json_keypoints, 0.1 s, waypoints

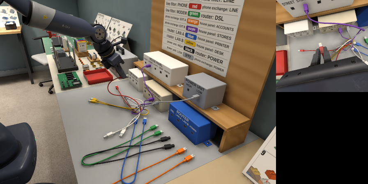R 582 102 144, 49 4 -87, 14 -99 3, 13. Base. Camera 299 -643 486, 39 79 -48, 90 -44 1
{"arm": {"points": [523.8, 97.0, 248.2, 580.2, 118.2, 143.1, 584.7, 85.8, 144.1]}, "base": [0.0, 0.0, 0.000]}

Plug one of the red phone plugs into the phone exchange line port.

{"arm": {"points": [526.5, 89.0, 232.9, 584.6, 101.1, 128.2, 586.0, 81.2, 128.6]}, "base": [0.1, 0.4, 0.000]}
